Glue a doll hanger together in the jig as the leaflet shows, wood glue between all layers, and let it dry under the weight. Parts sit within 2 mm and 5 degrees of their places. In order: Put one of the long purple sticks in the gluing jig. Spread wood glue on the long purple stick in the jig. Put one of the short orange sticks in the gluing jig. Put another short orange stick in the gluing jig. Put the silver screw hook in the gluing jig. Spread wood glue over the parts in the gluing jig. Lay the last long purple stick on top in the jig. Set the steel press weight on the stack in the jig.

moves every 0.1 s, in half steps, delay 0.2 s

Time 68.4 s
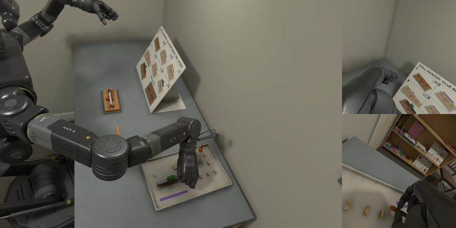C543 R542690364497600501514501401000t517536607i519556608m507544563r490541557l478541551e477625342 L441616536574561472470493405096t515512623i521394624m504394625r487393622l472396602e344639549

R474480529505466523500
R474486529505466523500
R474486529507466523500
R475488532507466523500e502486507
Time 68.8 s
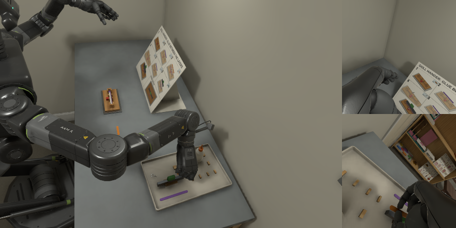C543 R536686370482598502534508406000t517536607i519556608m507545563r490542556l478541551e477624341 L441616536574561472470493405096t515512623i521394624m504394625r487393622l472396602e344639549

R475488532508466521500e501488504
R473490531506466521500
R474490529506466521500
R473492531506464521500
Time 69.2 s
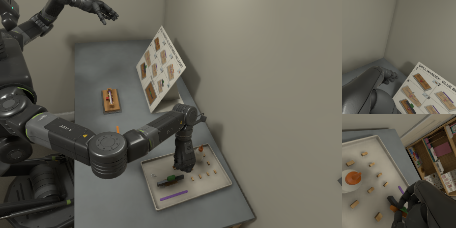C543 R531684376466594501553519417000t517535607i519555608m507545563r490542556l478541551e477622342 L441616536574561472470493405096t515512623i521394624m504394625r487393622l472396602e344639549

R473492531508464521500
R473492531508464521500
R473492531506466519500
R473494531506464519500
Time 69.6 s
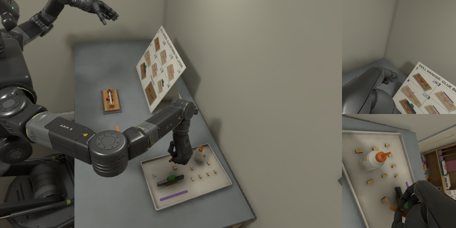C543 R526682382453588495568531433000t517535607i519555608m507545563r490542556l478541551e478621343 L441616536574561472470493405096t515512623i521394624m504394625r487393622l472396602e344639549

R473494531506464519500
R473494531506464519500
R473494531506464519500
R471496531506464519500e505492516
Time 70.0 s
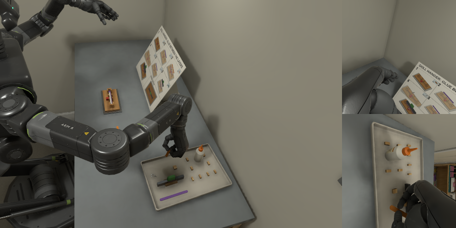C543 R520681388444582486577544453000t517535607i519555608m507545563r490542556l478541551e478621345 L441616536574561472470493405096t515512623i521394624m504394625r487393622l472396602e344639549

R471496533506464519500
R471496533509464518500
R471496531509464518500
R473496531509464518500
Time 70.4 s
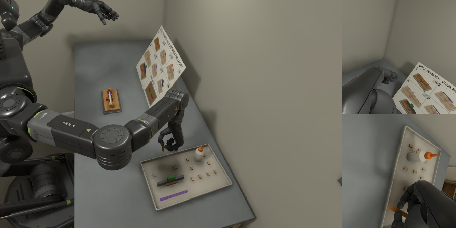C543 R515680394439575474579556475000t517535607i519555608m507545563r490542556l478541551e479620348 L441616536574561472470493405096t515512623i521394624m504394625r487393622l472396602e344639549

R472496533507464517500
R471496531507464517500
R469496530507464517500
R469496530510464516500
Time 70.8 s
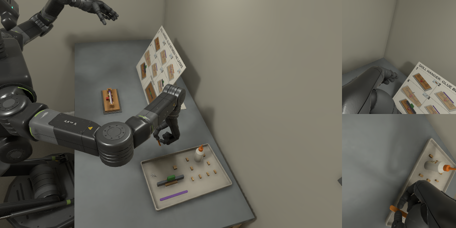C543 R510680400438569463575566498000t517535607i519555608m507545563r490542556l478541551e480621351 L441616536574561472470493405096t515512623i521394624m504394625r487393622l472396602e344639549

R471496533510464516500
R471496533510464516500
R471498533510464516500
R469498530510464516500e505498518
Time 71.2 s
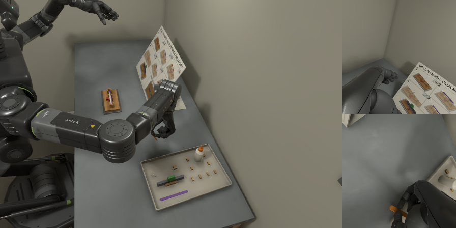C543 R504679406442565451565573520000t517535607i519555608m507545563r490542556l478541551e481622354 L441616536574561472470493405096t515512623i521394624m504394625r487393622l472396602e344639549

R469498530510462516500
R469496530510462516500
R469496530510464516500
R469498530510464514500
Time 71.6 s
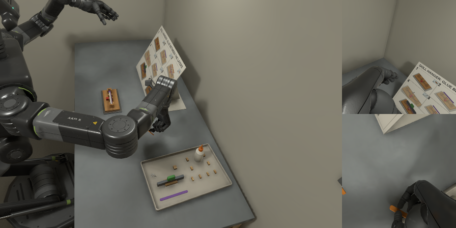C543 R499679412449562441549578540000t517535607i519555608m507545563r490542556l478541551e482622358 L441617536574561472470493405096t515512623i521394624m504394625r487393622l472396602e344639549

R470498528510464514500
R469496530512464514500
R469496530512464514500
R468498527512464514500
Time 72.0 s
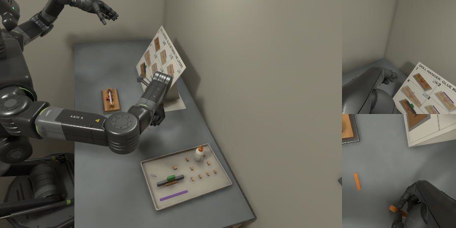C543 R493679418459562433529579555000t517535607i519555608m507545563r490542556l478541551e483623363 L441616536574561472470493405096t515512623i521394624m504394625r487393622l472396602e344639549

R468498527510462514500t502508495i501494497r500501499
R470498528512464514500e502502526
R469498530512464514500
R470498528513464513500
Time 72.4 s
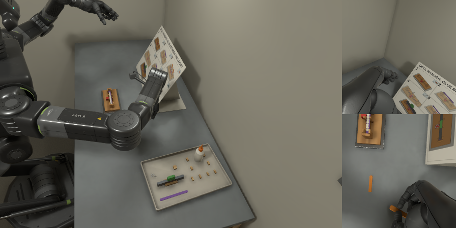C543 R488679424470564429505575565000t518535607i519555608m507545563r490542556l478541551e484625367 L441616536574561472470493405096t515512623i521394624m504394625r487393622l472396602e344639549

R468500527513464513500
R469498526512464514500
R469498526512464514500
R471498526515464513500
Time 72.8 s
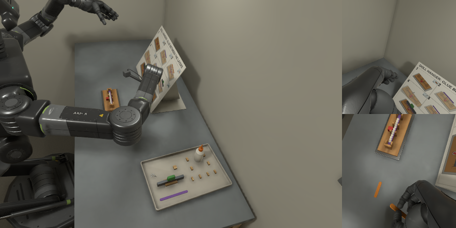C543 R482679430482568428481569570000t519536606i519556608m507545563r490543556l478541551e484626372 L441616536574561472470493405096t515512623i521394624m504394625r487393622l472396602e344639549

R471498526515464513500
R469498526515464513500
R469498526515464513500
R471500526515464513500e498506525
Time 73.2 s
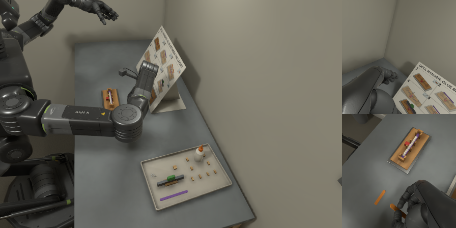C543 R477679435494573432457560568000t519536606i519556609m507545563r490543556l478541551e484628376 L441616536574561472470493405096t515512623i521394624m504394625r487393622l472396602e344639549

R471500524515464513500e498506525
R471500524517466514500e498508525
R471500524517466514500
R471500526517464514500
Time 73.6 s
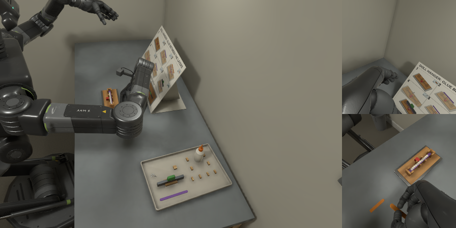C543 R472679441502578438438550561000t519536606i518556609m507545563r490543556l478541551e484630381 L441616536574561472470493405096t515512623i521394624m504394625r487393622l472396602e344639549

R471500526517464514500t499507496i501493496
R471502524517466514500
R472502522519466512500
R471502524519466512500
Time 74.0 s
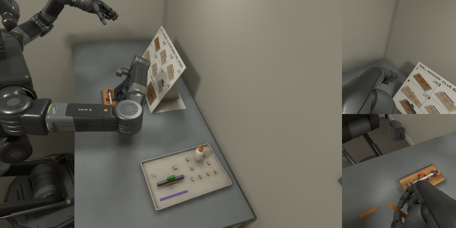C543 R467680447509585449421537548000t519536606i518556609m507545563r490543556l478541551e483632386 L441616536574561472470493405096t515512623i521394624m504394625r487393622l472396602e344639549

R471502524519466512500
R471502524517466514500
R472504522518466514500
R474504523519466512500e493510523
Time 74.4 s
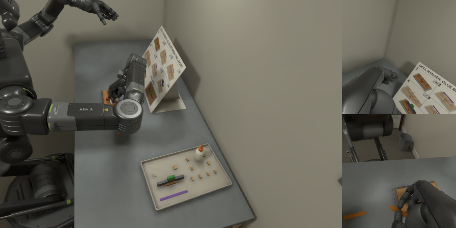C543 R460681453512593464407523529000t517536606i518556608m507545563r490543556l478541551e482636390 L441616536574561472470493405096t515512623i521394624m504394625r487393622l472396602e344639549

R474506523519466512500e493510523
R474506523521466513500
R474510523520466515500
R476512524520468515500
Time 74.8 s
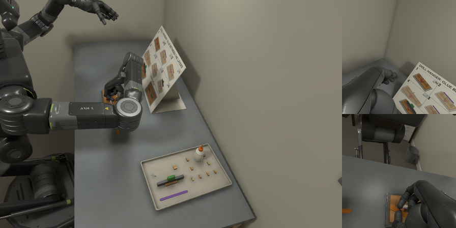C543 R455682459510597479401512508000t517536606i518556608m507545563r490543556l478541551e481638395 L441616536574561472470493405096t515512623i521394624m504394625r487393622l472396602e344639549

R474516523519468512500
R477520518518474510500
R486520512512482508500
R494512504507492504500
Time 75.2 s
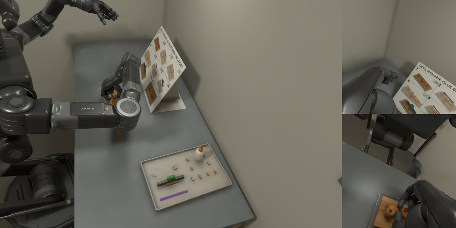C543 R450685465503600494401502487000t517536606i518556608m507545563r490543556l478541551e479643399 L441616536574561472470493405096t515512623i521394624m504394625r487393622l472396602e344639549

R497504501
hold
hold
hold
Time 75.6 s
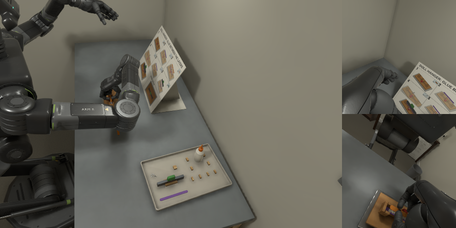C543 R448688467500600500402500478000t517536606i518556608m507545563r490543556l478541551e478645401 L441616536574561472470493405096t515512623i521394624m504394625r487393622l472396602e344639549

hold
R499498496
R500498494500498500500
hold
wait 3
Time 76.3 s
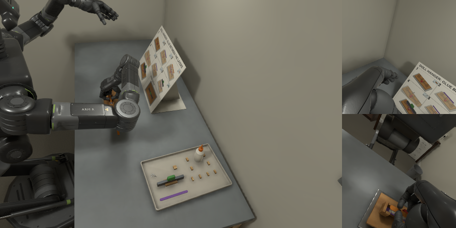C543 R448688467500600500403500478000t517536606i518556608m507545563r490543556l478541551e478646400 L441616536574561472470493405096t515512623i521394624m504394625r487393622l472396602e344639549

R501502498
R501506498500502500500
R500508500
R499508497
R499508497
R499508497
